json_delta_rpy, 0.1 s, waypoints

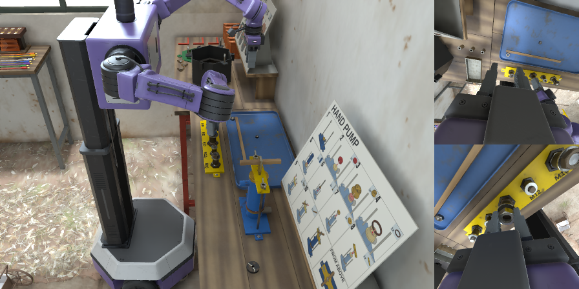R 339 -18 78, 0 0 -100, -47 -89 0, 29. L 486 187 270, 0 0 -100, 9 -100 0, 36. Base. Camera 338 -1198 931, 1 79 -62, 100 0 2

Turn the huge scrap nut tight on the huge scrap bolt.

{"right": {"position": {"x": 0.2, "y": -0.3, "z": 0.5}, "rotation": {"roll": 0.0, "pitch": 0.0, "yaw": -0.5}, "grip": 0.44}, "left": {"position": {"x": -0.1, "y": -0.4, "z": -0.6}, "rotation": {"roll": 0.1, "pitch": -0.1, "yaw": -0.3}}, "base": {"forward": 0.1, "left": 0.0, "turn_left": 0.0}}
